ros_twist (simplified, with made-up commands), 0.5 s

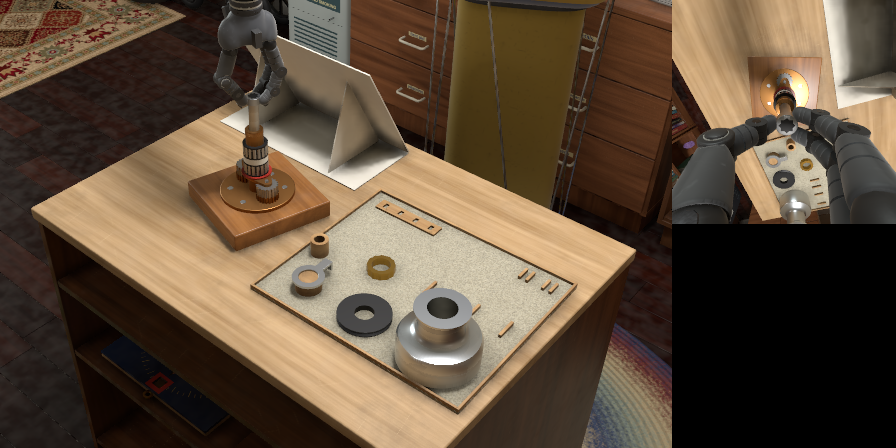R 632 -489 273, -1 -1 -100, -66 75 0, 17, tips 0 -20 176, 15 20 178, -15 20 178. Base. Camera 2101 -10 1175, -77 -16 -62, -21 98 0

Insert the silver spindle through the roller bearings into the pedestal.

twist: {linear: {x: 0.000, y: 0.000, z: -0.104}, angular: {x: 0.00, y: 0.00, z: 0.00}}
gripper: {position: 0.002}
thumb: {thumb_x: 0.000, thumb_y: 0.000, thumb_z: 0.000}
index: {index_x: 0.000, index_y: 0.000, index_z: 0.000}
middle: {middle_x: 0.000, middle_y: 0.000, middle_z: 0.000}
cmd_vel: {linear: {x: 0.000, y: 0.000}, angular: {z: 0.000}}
